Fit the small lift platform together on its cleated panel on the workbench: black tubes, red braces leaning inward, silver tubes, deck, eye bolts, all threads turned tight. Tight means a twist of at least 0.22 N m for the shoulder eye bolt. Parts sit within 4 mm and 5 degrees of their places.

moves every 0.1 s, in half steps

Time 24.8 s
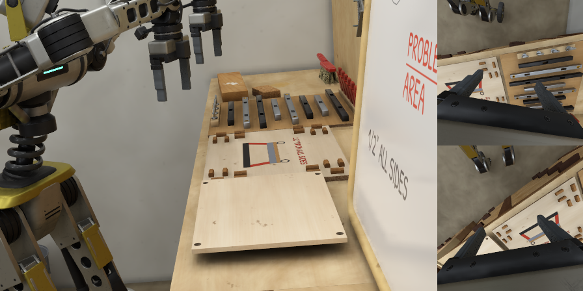C517 R467577620500600500541500591110e423533563 L486571699500600500541500591110e434522749

hold
R500494500 L500494500
R500480500e500482500 L500480500e500482500
R500464500e500464500 L500464500e500464500
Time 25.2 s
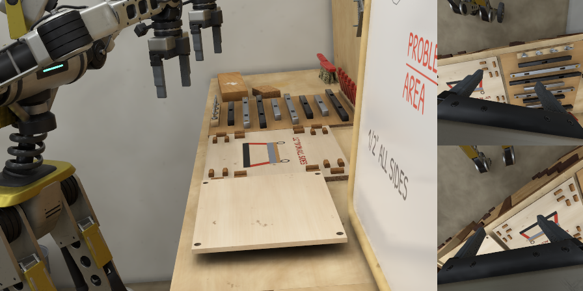C517 R467574620500600500541500591110e423531563 L486567699500600500541500591110e434521748

R500456500e500456500 L500456500e500456500
R500460500e500458500 L500460500e500458500
R500470500e500466500 L500470500e502466502
R500486500 L500486500e502482502
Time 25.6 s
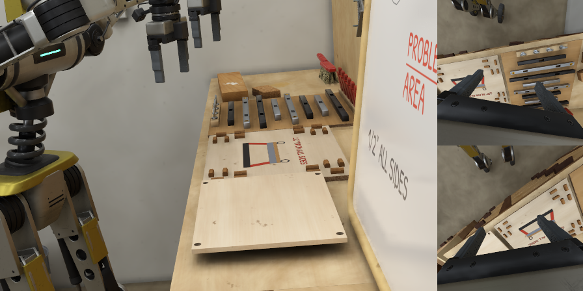C517 R467566620500600500541500591110e423522563 L486559699500600500541500591110e434512748

hold
R500500500
hold
hold
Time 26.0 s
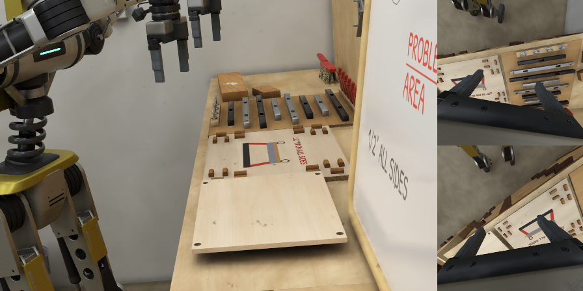C517 R467566620500600500541500591110e423522563 L486560699500600500541500591110e434511749

hold
L500500502
L501502506
L499504514500502500500e493506507
L500506522500504498500e486510512
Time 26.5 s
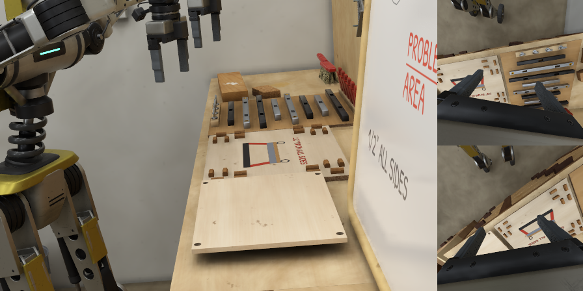C517 R467566620500600500541500591110e423522563 L486560700500600500541500591110e434512749

L499508528498506498500e485516516
L500512535498508500500e484522520
L500518536498510500500e484526520
L497522538500512500500e482530521
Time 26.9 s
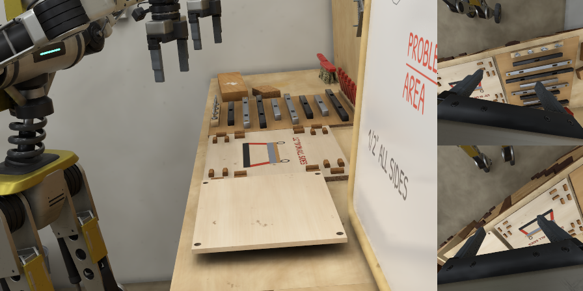C517 R467566620500600500541500591110e423522563 L486563707501600498547501588110e430517753

L496526536500516500500e484534522
L496530532498518500500e486536520
L497534526498520500500e491542519
L498538520498524502500e497546516
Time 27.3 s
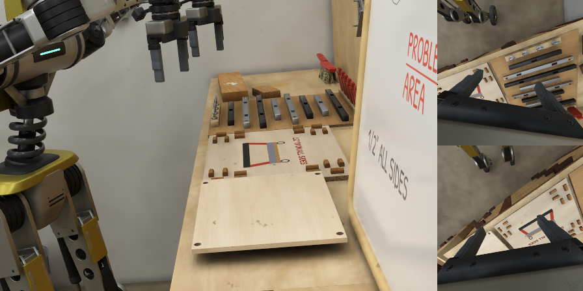C517 R467566620500600500541500591110e423522563 L485569714501600497558502581110e427525758

L498538512498528502500e500544512
L499538506498530502500e504546509
L502538500500532500500e511544504
L505534493500532500500e516540501
